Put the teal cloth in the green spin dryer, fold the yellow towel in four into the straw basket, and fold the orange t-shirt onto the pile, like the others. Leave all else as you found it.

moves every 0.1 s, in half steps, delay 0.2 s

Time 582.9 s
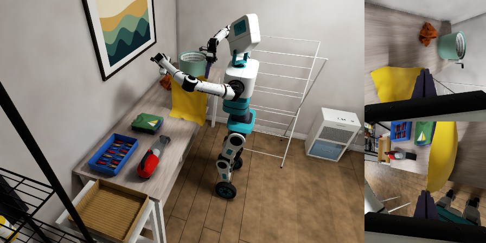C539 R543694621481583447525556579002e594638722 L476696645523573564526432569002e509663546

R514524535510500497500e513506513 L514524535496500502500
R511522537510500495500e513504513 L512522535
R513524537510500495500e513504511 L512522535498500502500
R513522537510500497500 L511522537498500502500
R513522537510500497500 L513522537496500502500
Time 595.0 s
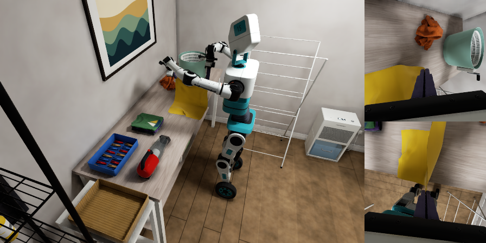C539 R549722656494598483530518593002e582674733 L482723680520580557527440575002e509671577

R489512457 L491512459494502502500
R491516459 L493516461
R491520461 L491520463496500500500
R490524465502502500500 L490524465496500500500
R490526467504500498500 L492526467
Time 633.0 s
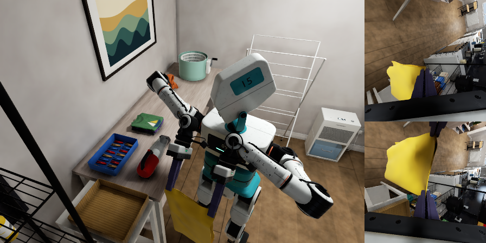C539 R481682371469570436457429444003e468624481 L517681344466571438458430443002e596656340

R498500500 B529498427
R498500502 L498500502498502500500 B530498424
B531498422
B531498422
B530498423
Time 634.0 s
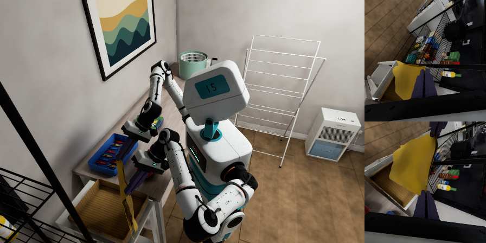C539 R424682412440570461434429474003e471624512 L441681369438570465434429474002e506655325

L502500498 B515499463
L502500498 B510500473
R500500498 L502500498 B506500484
R502500496 L504498496
hold
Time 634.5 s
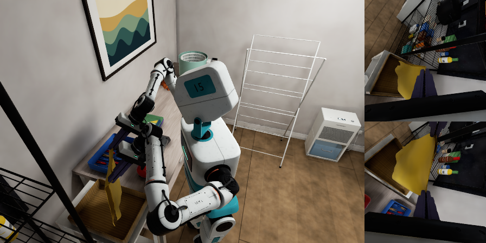C539 R415682425436570469431429483003e474624519 L426682381434570473431429483002e485656329

hold
hold
hold
hold
hold
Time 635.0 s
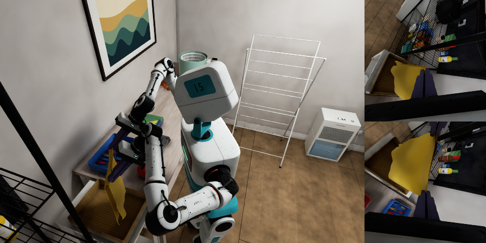C539 R415682425436570469431429483003e474624519 L426681381434570473431429483002e485656328

hold
hold
hold
hold
hold
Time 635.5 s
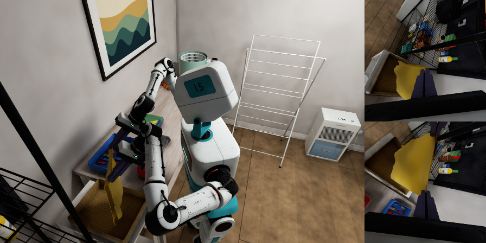C539 R415682425436570469431429483003e474624519 L426681381434570473431429483002e485656328

hold
hold
hold
hold
hold
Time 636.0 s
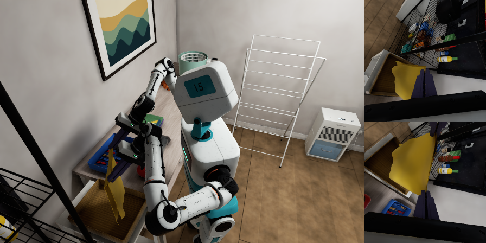C539 R415682425436570469431429483003e474624519 L426681381434570473431429483002e485656329

hold
hold
hold
hold
hold
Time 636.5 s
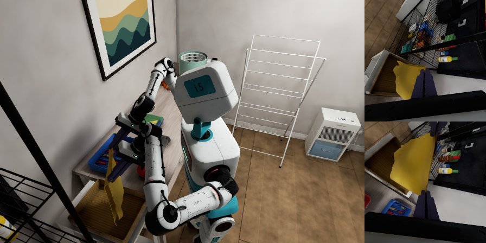C539 R415682425436570469431429483003e474624519 L426681381434570473431429483002e485656329

hold
hold
hold
hold
hold
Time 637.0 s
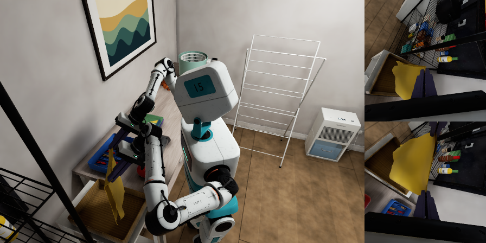C539 R415682425436570469431429483003e474624519 L426681381434570473431429483002e485656329

hold
hold
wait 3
R502500498500502500500e490504497 L500500498500502500500e510490495
R506500496500504500500e486506495 L498500498500504500500e517486491
R506500494500506500500e489502491 L498500496500506500500e517490489
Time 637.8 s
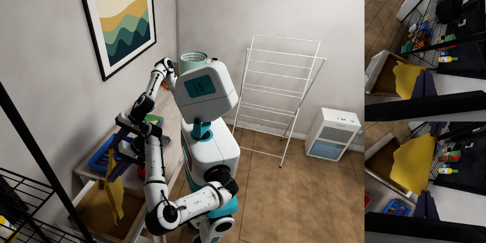C539 R415682425436570469431429483003e474624518 L426681381434570473431429483002e486655328

R508502495500508500500e493498485 L496500494500508500500e517494485
R511500493500510500500e495496482 L497500492500510500500e519494483
R515500491500512500500e496494476 L497502492498510500500e521498481
R515500489500512500500e496494472 L497500492498512500500e521500481
R515502489500514500500e496492468 L495500490500512500500e520506477
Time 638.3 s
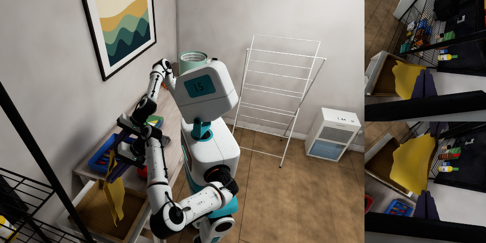C539 R418682424434570474430429488003e471624514 L426682379433570477430429488002e491653324

R517502487500514500500e496492466 L495500490500514500500
R519500487500514500500e498492466 L495502490500514500500
R519500489500516498500e498492466 L495500490498514500500
R517500489500516498500 L497500490498514500500
R517502487500514500500 L497502490500514500500
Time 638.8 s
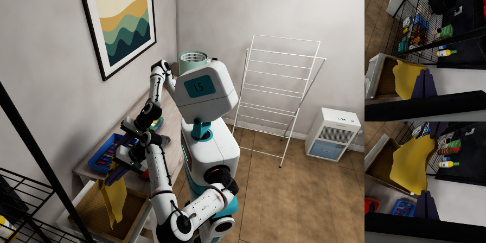C539 R422682420431570483429429497003e471622505 L424682376430570485429429497002e496656318

R519500487500514500500 L495502490500514500500
R519500489500514500500 L495500490498514500500
R517500489498514500500 L495500490498512500500
R517500489498514500500 L495502490500512498500
R519500487500514498500 L495500492500514498500
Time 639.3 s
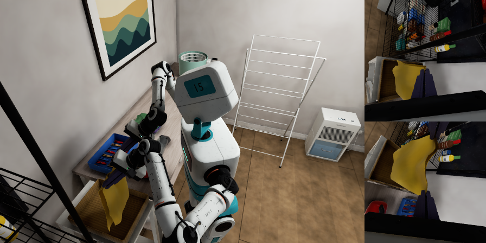C539 R427682417429570493429430507003e474619495 L423682374429570493430429508002e500660313

R519500487500516498500e503500462 L497500490498514500500e511522485
R517502489500516500500e497504464 L497502490498514500500
R517504489500514500500e496504466 L495504490498512500500
R517508491500512500500 L497506492498512500500
R515512491500510498500 L499512492498510500500
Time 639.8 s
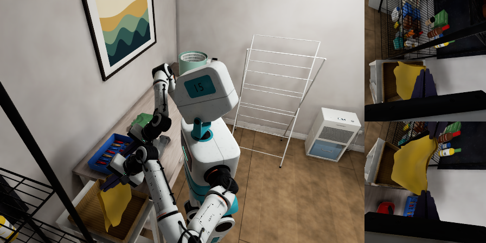C539 R432682414430571503430430517003e474619485 L422682371429571502430430517002e503665309

R513516493500508498500 L498518494498508498500
R511522493498508498500 L498522494498506498500
R508528495498506496500 L500526496498504496500
R506530496498504496500 L502530496
R504530498498502496500 L502530498498502498500
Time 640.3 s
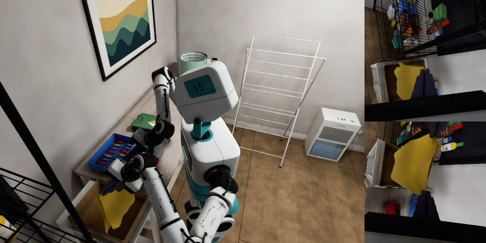C539 R436687412431572508431431523003e475619478 L421687369431572506431432524002e505668307

R504528500 L502528498498500498500
R502524500498500498500 L502524500498500496500
R502520500 L502520500
R500512500500500498500 L500514500498500498500
R500508500500500498500 L500508498
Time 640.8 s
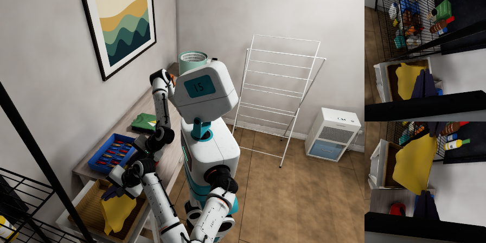C539 R437694411433574508429434525003e472621477 L422694369433574506429434525002e505671306

hold
hold
hold
hold
hold
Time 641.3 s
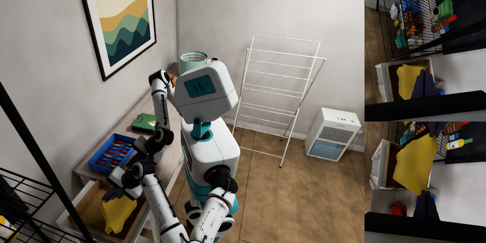C539 R437696411434575508429434525003e472621476 L422696369433574505429435525002e505671306

R502500500 L502500500
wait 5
R500502502 L500504502
R502506504 L502508504
R499514508 L501512508
R499518510 L499518512
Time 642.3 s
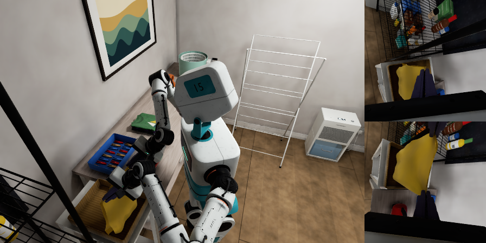C539 R437696412434575508429434525003e472621477 L422697369433574505429434525002e505672306

R495522512500500498500e498500504 L493522514
R491524511 L489524511498498500500
R483522511 L483524511
R479522509498500498500 L479522509498500498500
R477522508 L477522506
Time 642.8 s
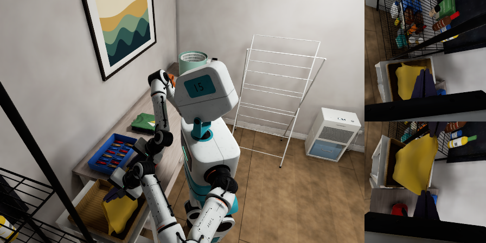C539 R434703415435575508428435525003e470622478 L419703372434575504428435525002e502673308

R475522508500500498500 L477522508498500498500
R476522506500500498500 L475520508498498498500
R475520508498500498500 L475520508
R475520508498500498500 L476522506
R475520508 L475520508498500500500
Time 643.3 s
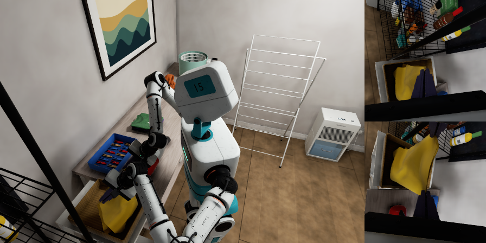C539 R428708417436577508427437525003e465625480 L413708374435576503427437525002e496675311

R476520506500500498500 L475518508498500498500
R475520508 L473518508498500498500
R473518508498500498500 L474518506
R475518508 L475518508498498500500
R473518508498500498500e491508507 L475518508e483498515
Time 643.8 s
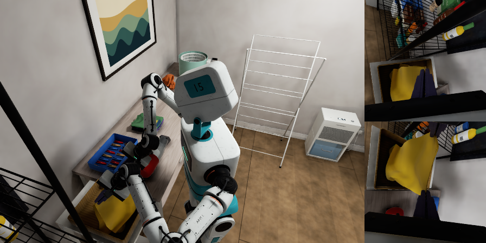C539 R421714419438578507426438526003e461629482 L406714376436577502426438526002e491677315

R473518508 L473520508498500498500
R473518508 L474518506
R475518508500500498500 L473520508
R475518508 L473518508498500498500
R475518508498500498500 L475518508
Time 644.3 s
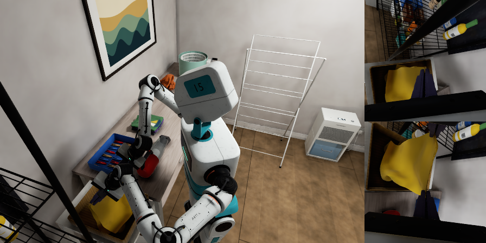C539 R414719422439579507425440526003e458631484 L399719379438578500425440526002e486678319

R473520508 L475518508
R473520508498500498500 L474520506
R474518506 L473518508500500498500
R473516508500500498500 L473518508498500498500
R473518508 L473516508
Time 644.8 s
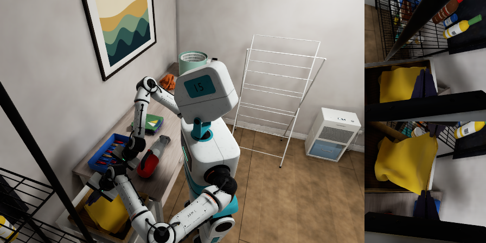C539 R407724424440580506424441527003e453635486 L392724381439579500424441527002e481680324

R473518508498500498500 L473516508
R473516508 L473516508500500498500
R473516510 L473518508
R473516508e492508503 L473518510
R473518508498500498500e492510503 L473516508498500500500
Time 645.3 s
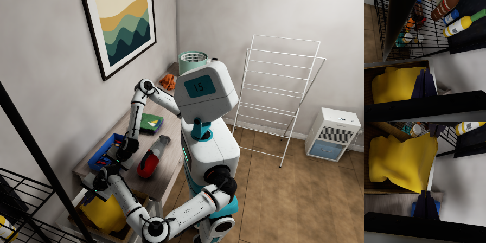C539 R399729426442581506423442527003e450639488 L384729383440580499423443527002e476682329

R473518508e489514507 L473516508498500498500
R473516510500500498500e483526515 L473516510
R473516510500500498500e479532519 L473516508
R473516508e481528515 L473518508
R473516508498500498500e487520509 L473516508498500498500
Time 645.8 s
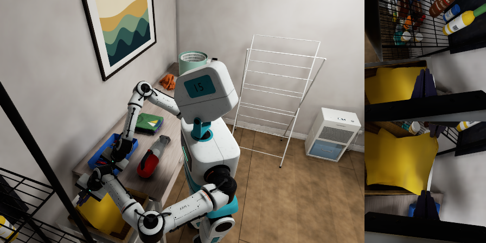C539 R392733429443582506422444527003e446645490 L377733386441581498422444527002e472684336

R473516508e489518507 L473516508
R475514508e489518507 L475514508
R479512507e489520509 L479512507500500500500
R486508503e489520509 L486508503
R492506503e491518509 L492504501
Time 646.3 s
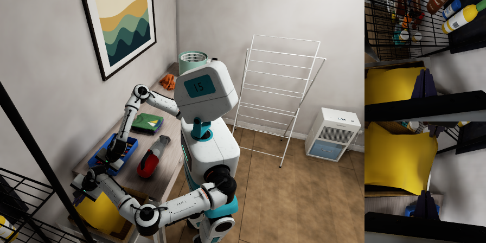C539 R385737431444583505421445528003e443650493 L371738388442582498421445528002e469685343

L496502502
R500502500500500498500
hold
hold
hold
